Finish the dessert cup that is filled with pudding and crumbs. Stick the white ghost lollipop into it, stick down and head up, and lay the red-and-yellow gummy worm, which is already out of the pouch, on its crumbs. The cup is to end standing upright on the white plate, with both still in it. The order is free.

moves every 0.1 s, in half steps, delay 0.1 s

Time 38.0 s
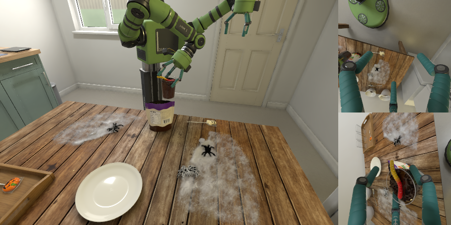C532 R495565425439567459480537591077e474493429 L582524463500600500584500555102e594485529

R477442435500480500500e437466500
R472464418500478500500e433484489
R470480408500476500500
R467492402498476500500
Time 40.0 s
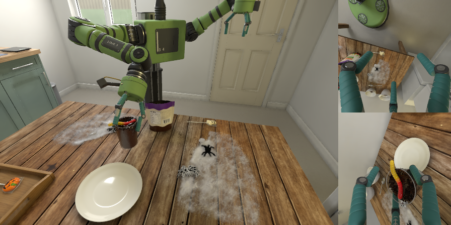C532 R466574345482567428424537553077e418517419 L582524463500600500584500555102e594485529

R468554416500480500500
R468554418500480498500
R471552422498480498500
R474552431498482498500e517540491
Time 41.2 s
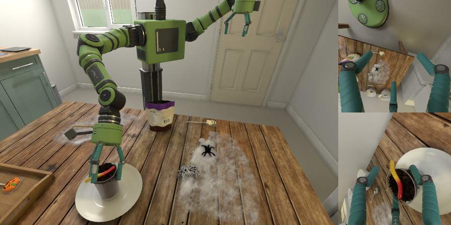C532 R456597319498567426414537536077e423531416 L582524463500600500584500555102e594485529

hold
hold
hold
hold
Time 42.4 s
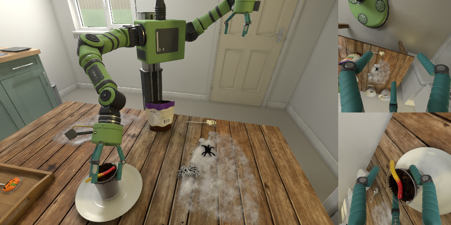C532 R456597319498567426414537536077e424531416 L582524463500600500584500555102e594485529

hold
hold
hold
hold
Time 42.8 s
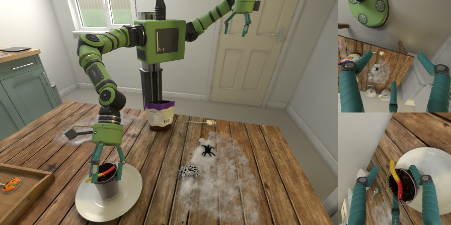C532 R456597319498567426414537536077e424531416 L582524463500600500584500555102e594485529

hold
hold
hold
hold
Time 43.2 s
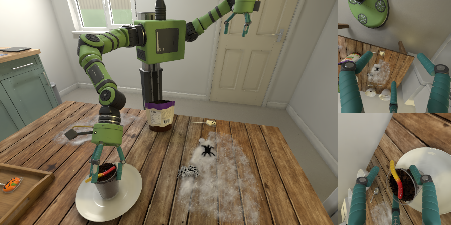C532 R456597319498567426414537536077e424531416 L582524463500600500584500555102e594485529

hold
hold
hold
R500502502
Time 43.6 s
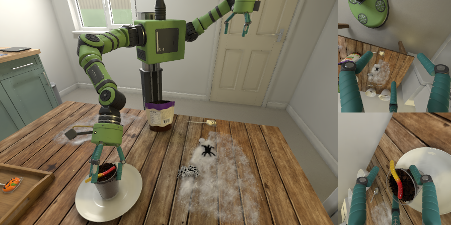C532 R456597319498567426414537536077e424531416 L582524463500600500584500555102e594485529

R500508502
R500512502
R500512500
R500512500
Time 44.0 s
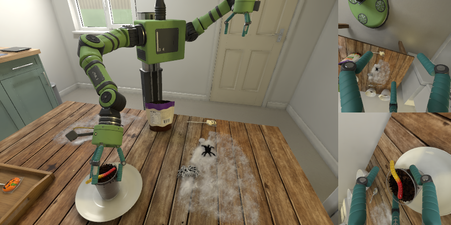C532 R456598319498567426414537536077e424532416 L582524463500600500584500555102e594485529

R500498500
hold
hold
hold
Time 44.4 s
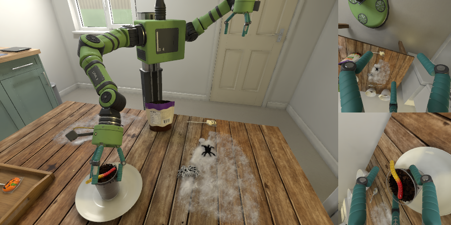C532 R456598319498567426414537536077e424532416 L582524463500600500584500555102e594485529

hold
hold
R502500500500498500525
hold
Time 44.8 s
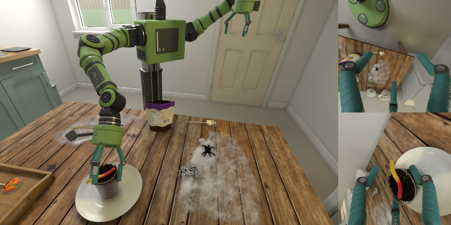C532 R456598319498567426414537536077e424532416 L582524463500600500584500555102e594485529

hold
hold
hold
hold
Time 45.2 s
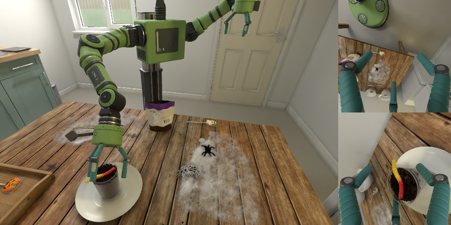C532 R456598319498567426414537535102e424532416 L582524463500600500584500555102e594485529

hold
hold
hold
hold
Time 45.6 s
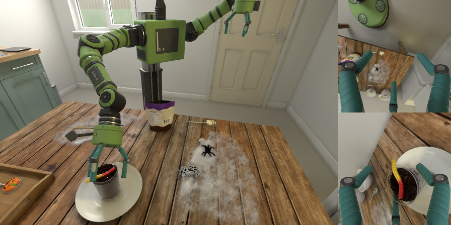C532 R456598319498567426414537535102e424532416 L582524463500600500584500555102e594485529

hold
hold
hold
hold
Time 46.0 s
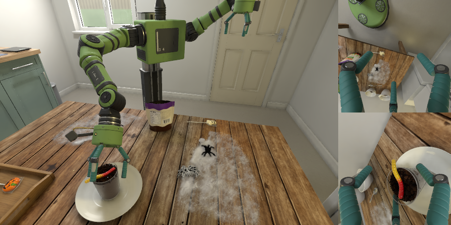C532 R456598319498567426414537535102e424532416 L582524463500600500584500555102e594485529

hold
hold
hold
hold
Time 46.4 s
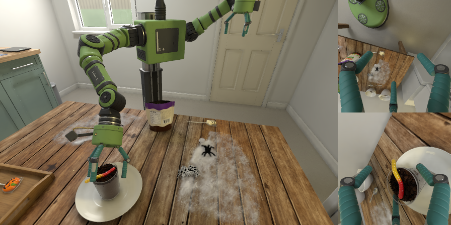C532 R456598319498567426414537535102e424532416 L582524463500600500584500555102e594485529

hold
hold
hold
hold
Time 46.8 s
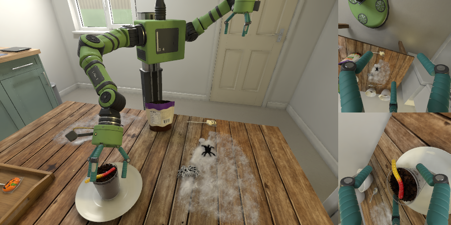C532 R456598319498567426414537535102e424532416 L582524463500600500584500555102e594485529

hold
hold
hold
hold
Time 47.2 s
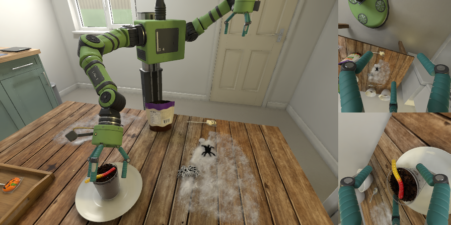C532 R456598319498567426414537535102e424532416 L582524463500600500584500555102e594485529

hold
hold
hold
hold
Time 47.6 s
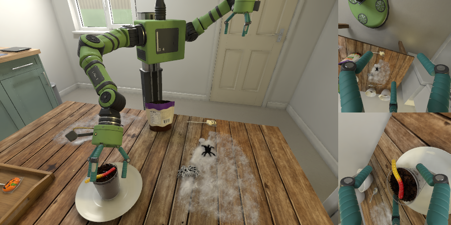C532 R456598319498567426414537535102e424532416 L582524463500600500584500555102e594485529

hold
hold
hold
hold
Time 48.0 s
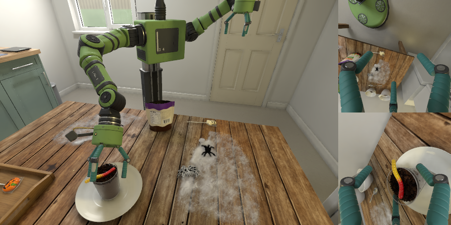C532 R456598319498567426414537535102e424532416 L582524463500600500584500555102e594485529

hold
hold
hold
hold
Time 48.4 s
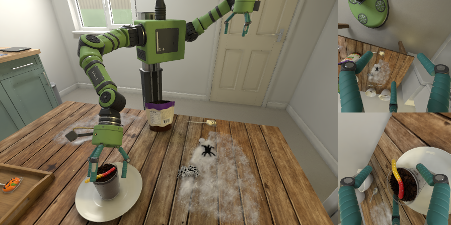C532 R456598319498567426414537535102e424532416 L582524463500600500584500555102e594485529

hold
hold
hold
hold
